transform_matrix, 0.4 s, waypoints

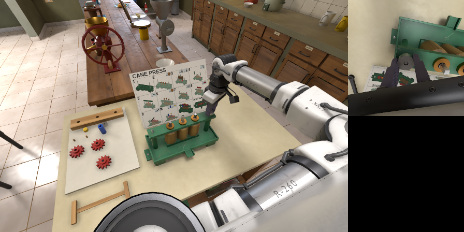R 608 -352 191, 0 3 -100, -41 91 2, 29. Base. Head -22 49. Camera 243 -29 680, 61 -25 -75, -37 -93 0
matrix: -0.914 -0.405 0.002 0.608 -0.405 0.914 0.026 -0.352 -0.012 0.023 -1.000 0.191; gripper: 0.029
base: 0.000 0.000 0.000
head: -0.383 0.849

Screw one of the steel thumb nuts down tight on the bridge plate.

matrix: -0.914 -0.405 -0.006 0.607 -0.405 0.914 0.030 -0.353 -0.006 0.030 -1.000 0.191; gripper: 0.044
